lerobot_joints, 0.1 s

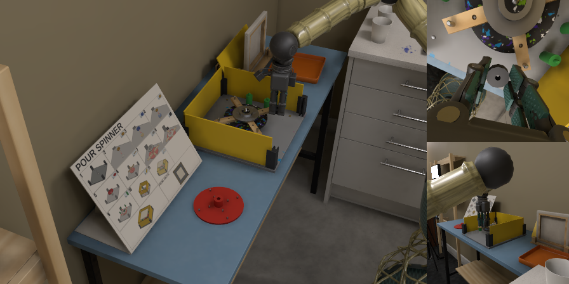R joints 122 37 66 107 -67 -80 -128, 698 -105 100, 1 0 -100, 18 -98 1, 33. Torso joints 460. Base. Camera 331 1327 1173, 30 -71 -64, -92 -38 -1
{"j1.pos": 122.3, "j2.pos": 37.2, "j3.pos": 66.2, "j4.pos": 106.8, "j5.pos": -67.1, "j6.pos": -80.4, "j7.pos": -127.9, "grip.pos": 29, "t1.pos": 460.5, "forward.pos": 0.0, "left.pos": 0.0, "turn_left.pos": 0.0}

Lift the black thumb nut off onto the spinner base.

{"j1.pos": 122.3, "j2.pos": 39.9, "j3.pos": 63.9, "j4.pos": 113.4, "j5.pos": -68.9, "j6.pos": -77.2, "j7.pos": -119.1, "grip.pos": 21, "t1.pos": 460.7, "forward.pos": 0.0, "left.pos": 0.0, "turn_left.pos": 0.0}
